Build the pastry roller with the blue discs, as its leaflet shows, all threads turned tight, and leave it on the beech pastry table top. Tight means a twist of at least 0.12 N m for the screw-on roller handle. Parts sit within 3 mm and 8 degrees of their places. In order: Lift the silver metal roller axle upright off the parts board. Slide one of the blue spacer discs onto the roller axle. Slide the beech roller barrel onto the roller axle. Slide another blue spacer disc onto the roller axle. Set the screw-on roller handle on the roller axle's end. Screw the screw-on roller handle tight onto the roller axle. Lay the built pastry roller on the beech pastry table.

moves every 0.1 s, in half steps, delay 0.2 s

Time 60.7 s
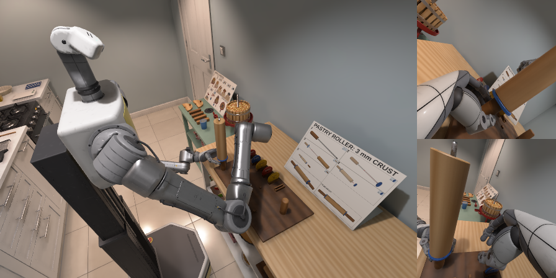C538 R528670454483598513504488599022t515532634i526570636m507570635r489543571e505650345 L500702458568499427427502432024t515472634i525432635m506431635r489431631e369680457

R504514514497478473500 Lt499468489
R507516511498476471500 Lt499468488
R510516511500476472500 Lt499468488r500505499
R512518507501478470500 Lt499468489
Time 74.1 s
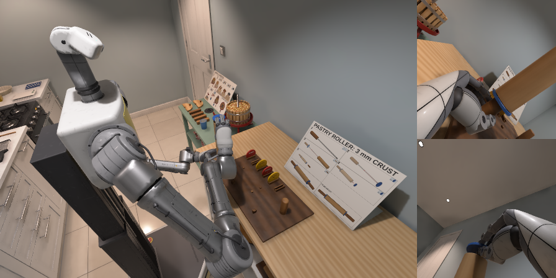C538 R501628449498502600507400502001t517541635i526557636m507559636r489547560e500645312 L500702458568499427427502432024t515472634i526432635m507431635r490432632e369680457

R497494498t500499500i500501500m500501500 Lt497467488
R498494499498500499500 Lt497467488
R497492501i500501500m500501500 Lt497467488
R497492501t500499500i500501500m500501500 Lt497467488
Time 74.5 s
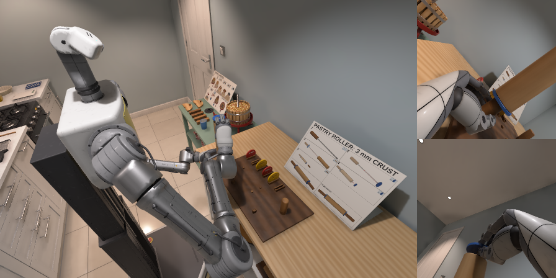C538 R501628449498506600508401507004t517539635i527558636m507560636r489547560e500644311 L500702458568499427427502432024t515472634i526432635m507431635r490432632e369680457

R497494501t500497500i500503500m500503500 Lt497467488
R498496496t499494499i499508499m500506499r500499503 Lt497467488
R498498492i499507499m500504499r500497506 Lt497467488
R498500487t500498500m500502500r500497507 Lt497467488
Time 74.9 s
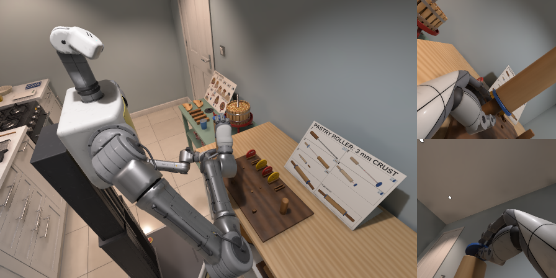C538 R501626449498507600507401507008t516537635i527561636m507563636r489547560e499644310 L500702458568499427427502432024t515472634i526432635m507431635r490432632e369680457

R498500483t500501500i500501500r500498507e504484486 Lt497467488
R499498478 Lt497467488
R497494473i500499500r500500503 Lt497467488
R497492459 Lt497467488
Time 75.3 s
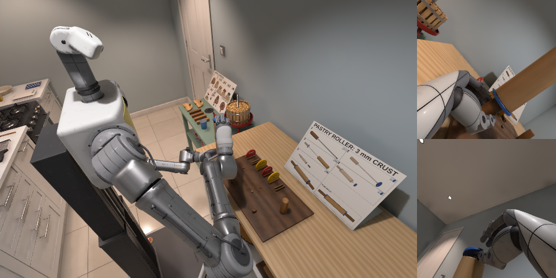C538 R501627445499507600507401507015t516535634i526566635m507566636r489543569e500641307 L500702458568499427427502432024t515472634i526432635m507431635r490432632e369680457

R499488446r500500501 Lt497467488
R500488444 Lt497467488
R499490455 Lt497467488
R497492477 Lt497467488
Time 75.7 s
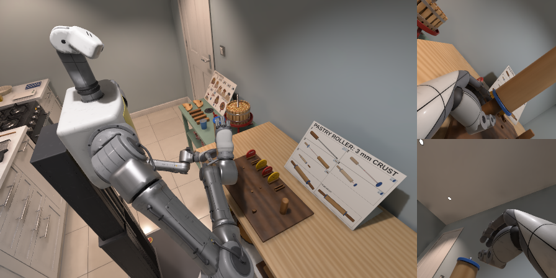C538 R501625434499507600507401507014t516535634i526566635m507566636r489543571e498635297 L500702458568499427427502432024t515472634i526432635m507431635r490432632e369680457

Lt497467488
Lt497467488
Lt497467488
Lt497467488
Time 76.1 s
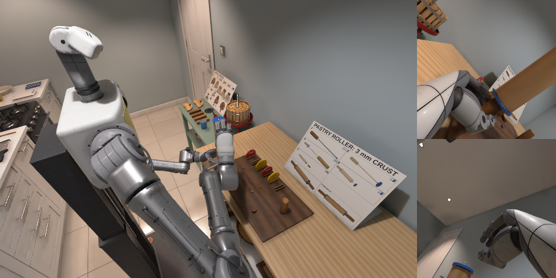C538 R501624431498507600507401507014t516535634i526566635m507566636r489543571e497633294 L500702458568500427427502432024t515472634i526432635m507431635r490432632e369680457

Lt497467488
R497500501 Lt497467488
Lt497467488
Lt497467488
Lt497467488
Lt497467488
Lt497467488
R501502498498500499500t499497500i500504500m500504500 Lt497467488
R510506492492498498500t499493500i500507500m500507500 Lt497467488
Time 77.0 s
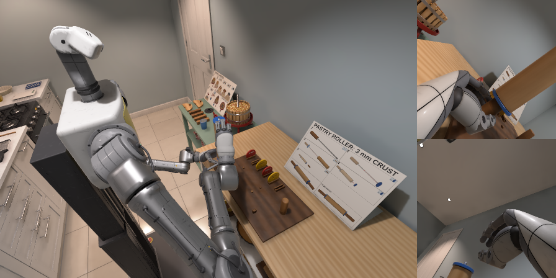C538 R501624431498507600507401507014t516535634i526566635m507566636r489543571e497633294 L500702458568500427427502432024t515472634i526432635m507431635r490432632e369680457

R524514484484496495500t498490500i500510500m500510500 Lt497467488
R536522475476494493500t498489500i500511500m500511500 Lt497467488
R543528470470492492500t498490500i500510500m500510500e530414476 Lt497467488
R550530467466490491500i500507500m500507500 Lt497467488
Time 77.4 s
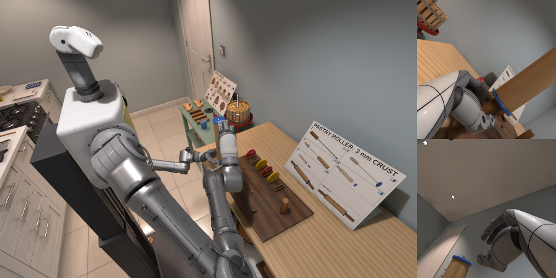C538 R506628428496517598504402518034t514526634i526576635m507576636r489543571e500625290 L500702458568499427427502432024t515472634i526432635m507431635r490432632e369680457

R553530466464490490500 Lt497467488
R553532466464490490500 Lt497467488
R551532465465490489500 Lt497467488
R553532466465490489500 Lt497467488
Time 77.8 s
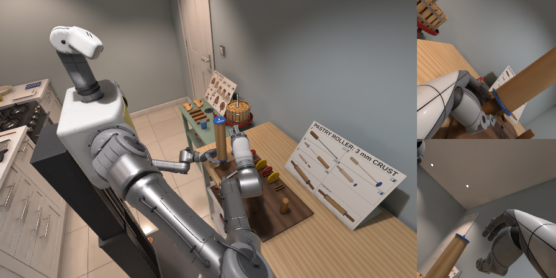C538 R517636420491542590496409542047t513519634i526583635m507583636r489543571e505606287 L500702458568500427427502432024t515472634i526432635m507431635r490432632e369680457

R553532466464492490500 Lt497467488
R553532466464492490500 Lt497467488
R551532465464490490500 Lt497467488
R553534466464490490500 Lt497467488
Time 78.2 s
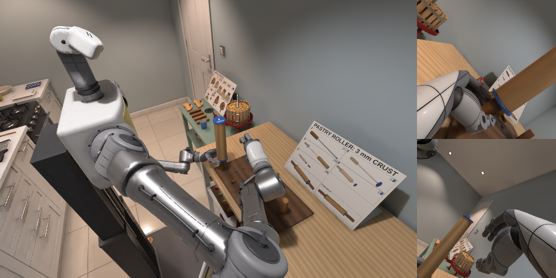C538 R528644411490564576486423563047t513519634i526583635m507583636r489543571e509592288 L500702458568500427427502432024t515472634i526432635m507431635r490432632e369680457

R552534468464490490500 Lt497467488r499506498
R551532469464490490500 Lt497467488
R550532469464490490500 Lt497467488
R549534468464490490500 Lt497467488
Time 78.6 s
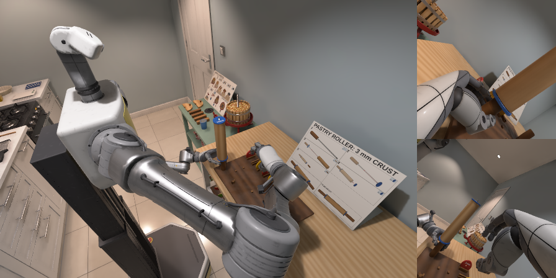C538 R540653403490582556476443579047t513519634i526583635m507583636r489543571e514582294 L500702458568500427427502432024t515472634i525432635m506431635r489432632e369680457

R550534467464492490500e529462549 Lt497467488
R550534469464492490500 Lt497467488
R550534469464490490500 Lt497467488
R549536468462490489500 Lt497467488
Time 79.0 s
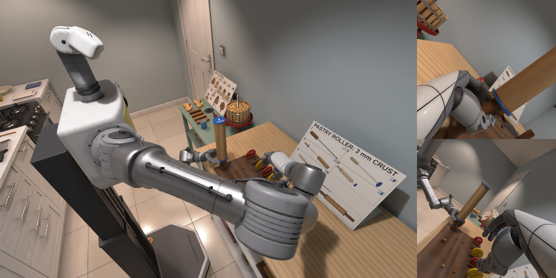C538 R551661395493594533468467589047t513519634i526583635m507583636r489543571e520574303 L500702458568500427427502432024t515472634i525432635m506431635r489432632e369680457

R548536470465490489500 Lt497467488
R543538474468492491500 Lt497467488
R532544482475494492500 Lt497467488
R519550488482496494500 Lt497467488
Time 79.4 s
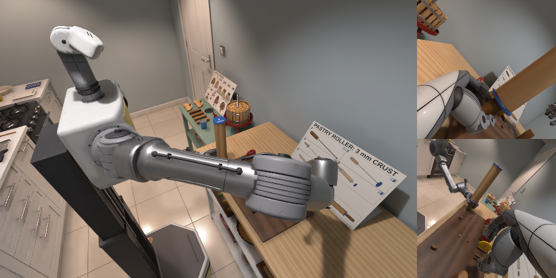C538 R562670387498600508460491591047t513519634i526583635m507583636r489543571e525572314 L500702458568500427427502432024t515472634i525432635m506431635r489432632e369680457

R508554495e509542519 Lt497467488
R501554498497498498500e507552511 Lt497467488e502502501
R497546501 Lt497467488
R497534501 Lt497467488
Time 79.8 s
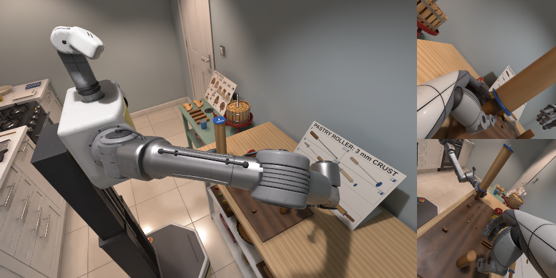C538 R565681384500600500458500591047t513519634i526583635m507583636r489543571e528579319 L500702458568500427427502432024t515472634i525432635m506431635r489432632e368680457

R496520502 Lt497467488
Lt497467488
Lt497467488
Lt497467488
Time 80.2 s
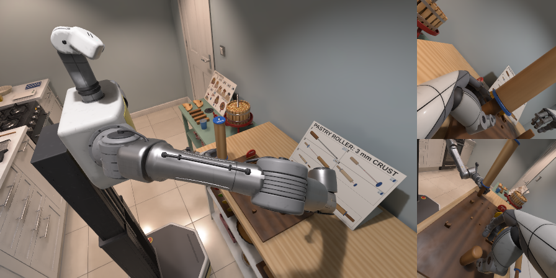C538 R565686385500600500458500591047t513519634i526583635m507583636r489543571e528583320 L500702458568500427427502432024t515472634i525432635m506431635r489432632e368680457

Lt497467488
R497504501 Lt497467488
R497512501 Lt497467488
R497524501 Lt497467488
R499532502 Lt497467488
R499534502 Lt497467488
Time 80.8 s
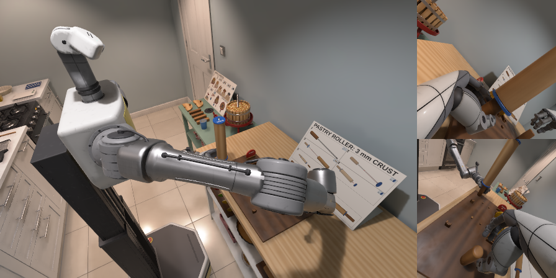C538 R565688384500600500458500591047t513519634i526583635m507583636r489543571e528585320 L500702458568500427427502432024t515472634i525432635m506431635r489432632e368680457

R497534501 Lt497467488
R497528501 Lt497467488
R497522501 Lt497467488
R497514501 Lt497467488
